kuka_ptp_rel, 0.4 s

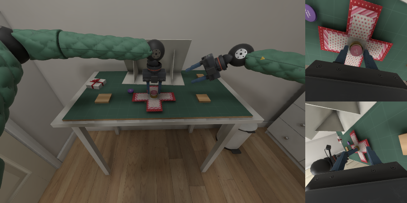R joints 101 70 -94 123 -61 42 -118, 681 -208 141, 27 78 -57, -19 -54 -82, 60. L joints 106 29 -99 112 102 -84 83, 662 -18 61, 0 1 -100, 1 -100 -1, 47. Torso joints 443. Base. Head -1 39. Camera 146 -4 413, 77 -1 -63, -1 -100 0

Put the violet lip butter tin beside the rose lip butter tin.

R: PTP_REL {A1 -1.95, A2 -6.86, A3 -1.64, A4 -2.64, A5 -5.14, A6 -4.40, A7 4.09}
L: PTP_REL {A1 1.90, A2 2.04, A3 1.16, A4 -0.65, A5 2.33, A6 -1.66, A7 -2.51}
L: GRIP(52.6)
SET_base({forward 0.0, left 0.0, turn_left 0.04})
